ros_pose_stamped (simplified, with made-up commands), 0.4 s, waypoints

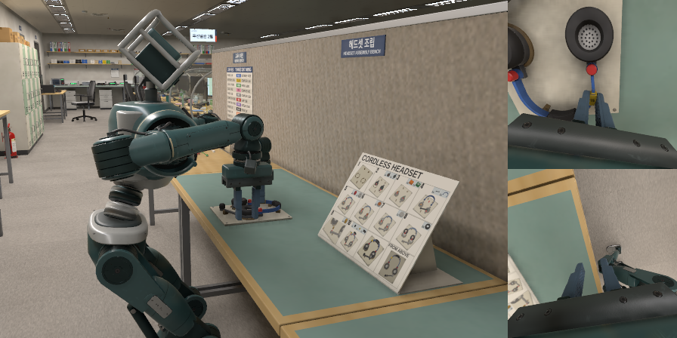R 196 -451 182, 0 0 -100, -100 -2 0, 30. L 447 158 35, 2 -1 -100, 30 95 -1, 12. Base. Camera -121 -1472 517, 30 93 -21, 95 -31 0
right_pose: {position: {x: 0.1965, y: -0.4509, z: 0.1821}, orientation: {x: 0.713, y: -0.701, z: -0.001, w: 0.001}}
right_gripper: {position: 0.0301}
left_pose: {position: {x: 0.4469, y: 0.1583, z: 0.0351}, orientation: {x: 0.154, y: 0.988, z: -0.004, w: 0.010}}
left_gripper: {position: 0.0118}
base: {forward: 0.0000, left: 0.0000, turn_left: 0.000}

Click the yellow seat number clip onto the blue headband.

right_pose: {position: {x: 0.1969, y: -0.4508, z: 0.1826}, orientation: {x: 0.713, y: -0.701, z: -0.001, w: 0.001}}
left_pose: {position: {x: 0.4468, y: 0.1584, z: 0.0392}, orientation: {x: 0.154, y: 0.988, z: -0.006, w: 0.010}}
left_gripper: {position: 0.0004}
base: {forward: 0.0001, left: -0.0001, turn_left: 0.000}
